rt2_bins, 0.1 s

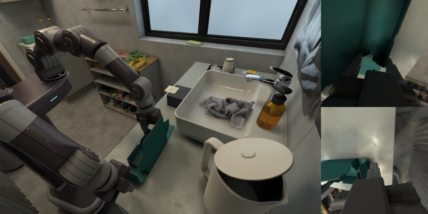R 618 -143 52, 17 24 -95, -12 -96 -27, 0. L 617 97 49, 14 -6 -99, -98 11 -15, 70. Base. Camera 816 -295 559, -28 71 -64, 95 31 -7

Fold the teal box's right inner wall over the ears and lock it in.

0 129 132 122 129 126 128 255 128 128 128 128 128 128 68 128 128 128
